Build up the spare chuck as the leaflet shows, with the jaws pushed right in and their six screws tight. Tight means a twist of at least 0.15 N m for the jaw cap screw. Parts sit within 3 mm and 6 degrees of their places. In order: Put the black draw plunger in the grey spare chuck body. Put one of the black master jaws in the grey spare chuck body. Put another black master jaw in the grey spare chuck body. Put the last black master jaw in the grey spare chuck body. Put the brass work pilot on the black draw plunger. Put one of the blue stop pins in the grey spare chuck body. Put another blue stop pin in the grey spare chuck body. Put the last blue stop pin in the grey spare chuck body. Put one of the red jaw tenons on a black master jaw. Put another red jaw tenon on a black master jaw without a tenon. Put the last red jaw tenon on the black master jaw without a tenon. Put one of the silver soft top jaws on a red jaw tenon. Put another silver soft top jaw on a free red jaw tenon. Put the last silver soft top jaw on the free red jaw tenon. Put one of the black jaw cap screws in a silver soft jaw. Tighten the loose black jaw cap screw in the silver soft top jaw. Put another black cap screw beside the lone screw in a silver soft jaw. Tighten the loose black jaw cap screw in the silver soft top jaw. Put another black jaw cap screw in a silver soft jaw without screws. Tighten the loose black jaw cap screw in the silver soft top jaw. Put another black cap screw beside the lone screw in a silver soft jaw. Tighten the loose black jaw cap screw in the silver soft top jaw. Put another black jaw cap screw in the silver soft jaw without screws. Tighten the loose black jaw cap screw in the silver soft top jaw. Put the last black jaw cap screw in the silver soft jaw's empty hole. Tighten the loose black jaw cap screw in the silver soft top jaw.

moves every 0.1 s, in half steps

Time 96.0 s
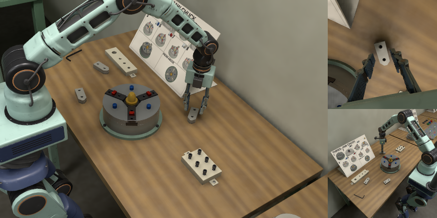C542 R552749538499600501596501473046e489625510

R500514500500500500503
R499528498500500500493
R499530498
R500522500
R500512500
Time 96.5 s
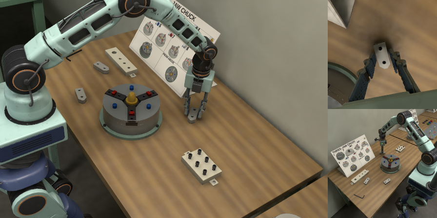C542 R552755538499600501596501473039e490628511

R500506500
hold
R500500500500500500479
hold
hold
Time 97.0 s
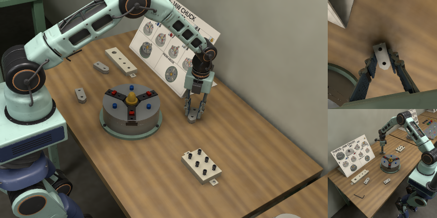C542 R552755538499600501596501473031e491629511

hold
hold
hold
R498472501500506500500
R496442501500514500500
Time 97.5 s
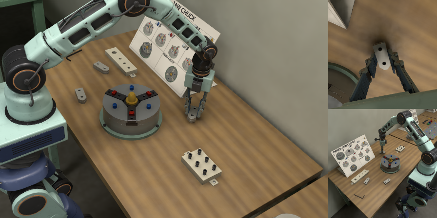C542 R552752538500600501595501470031e490627510

R486410502500524500500
R471396502500532500500
R443398504500538500500
R416412505499542502500
R393446509499544502500
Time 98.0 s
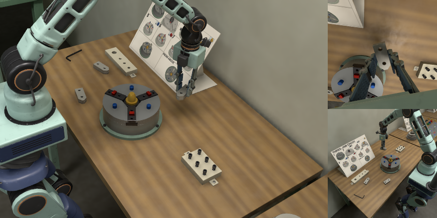C542 R537727539501600501580500440031e474608509

R382478510499544502500
R378498509501540502500
R388506509501534502500
R416516505499524502500
R449520504499514502500
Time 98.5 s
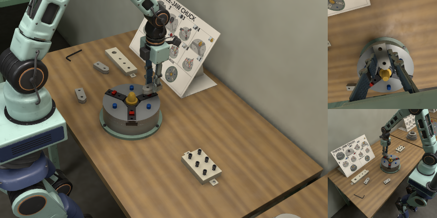C542 R509728541501600501558500418031e455597509

R478516502501508502500
R492506500
hold
hold
hold
R502502499
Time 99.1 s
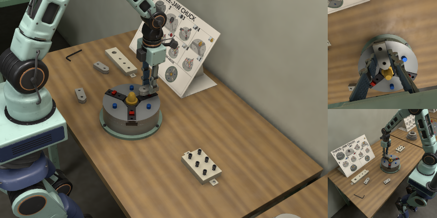C542 R507730541500600501556501417031e454597510

R502506499
R501510502
R501510502
R498510501
R499510498
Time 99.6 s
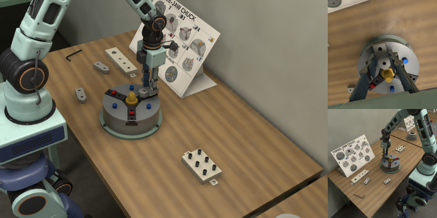C542 R508732542500600501556501417031e456598511

R500510500
R500510500
hold
hold
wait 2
R500502500500500500514
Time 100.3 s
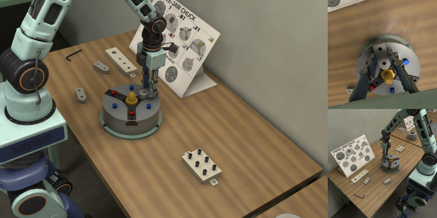C542 R508734542500600501556501417031e457598511

R500502500500500500507
hold
hold
R498486501500498500500
R494462502500494500500
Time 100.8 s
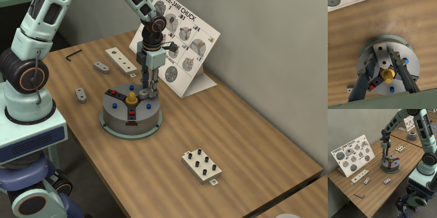C542 R507732542500600501557501418039e456598511

R471450508500484500500
R432452515500470500500
R400464522500456500507
R385480526500446500500
R381492527498442501500
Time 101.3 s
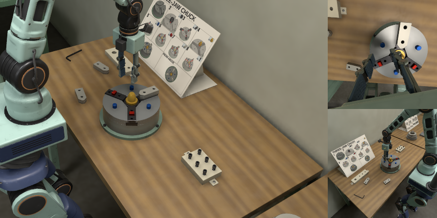C542 R485722547500600501583500444046e442590503

R381498529498438501500
R379504528499436502500
R383516527499436502500
R387534526501436502500
R395554525501438502500
